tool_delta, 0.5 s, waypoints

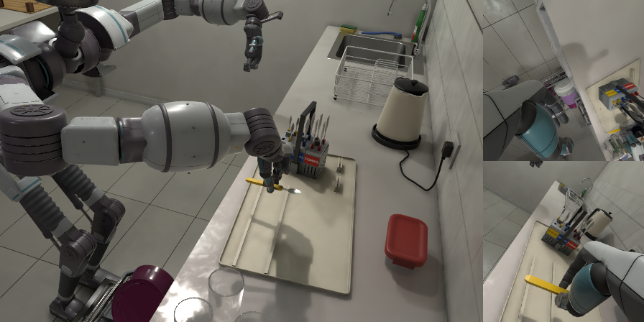R 132 683 918, 7 100 0, 56 -4 83, 0, tips 22 43 153, 24 72 155, 9 55 79. L 74 560 1510, -17 0 -99, -1 -100 0, 29, tips 22 -34 153, 30 -82 155, 6 -83 154. Base. Camera 1699, 4 56 83, 100 -7 0

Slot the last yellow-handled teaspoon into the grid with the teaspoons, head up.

R543597450493460505501t501506498i501493498m500499500 L500500500500500500501t500500500i500501500m500500500 B500500500
